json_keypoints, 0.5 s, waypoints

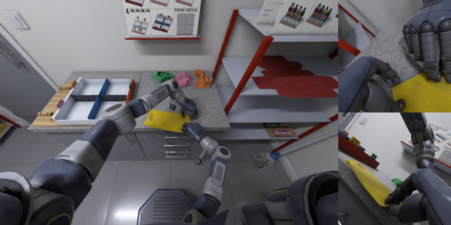R 473 -85 11, 58 46 -67, 53 41 74, 0, tips 13 39 125, 24 47 125, 6 51 126, -10 43 56, -22 41 51. L 559 -114 18, 0 0 -100, 16 99 0, 30, tips 15 -25 125, 23 -69 126, 6 -70 126, -10 -40 66, -21 -39 60. Base. Head 0 52. Camera 109 0 636, 61 0 -79, 0 -100 0
{"right": {"points": [403.2, -140.0, 91.0, 468.1, -89.4, 3.1, 478.7, -81.2, 17.9], "thumb": [13.2, 38.8, 124.8], "index": [24.4, 46.9, 124.6], "middle": [6.2, 50.9, 125.6], "ring": [-10.3, 43.2, 56.1], "little": [-21.9, 41.5, 51.2]}, "left": {"points": [559.3, -114.9, 138.4, 563.0, -90.0, 18.4, 555.0, -139.0, 18.3], "thumb": [14.7, -24.6, 124.5], "index": [23.3, -68.7, 125.5], "middle": [6.3, -69.7, 125.6], "ring": [-9.9, -40.2, 66.3], "little": [-20.9, -39.1, 59.9]}, "base": [0.0, 0.0, 0.000], "head": [0.000, 0.908]}

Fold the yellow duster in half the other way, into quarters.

{"right": {"points": [403.4, -140.1, 90.8, 468.3, -89.4, 2.9, 478.9, -81.2, 17.7], "thumb": [20.7, 77.7, 103.6], "index": [16.9, 29.6, 115.7], "middle": [4.1, 31.8, 113.6], "ring": [-10.7, 42.8, 55.6], "little": [-21.2, 40.7, 52.1]}, "left": {"points": [558.9, -115.4, 130.8, 561.3, -98.0, 10.9, 555.8, -132.0, 10.8], "thumb": [15.6, -37.9, 121.6], "index": [23.3, -62.7, 124.5], "middle": [6.3, -63.7, 123.6], "ring": [-9.9, -40.2, 64.3], "little": [-20.9, -39.1, 57.9]}, "base": [-0.2, 0.1, 0.000]}
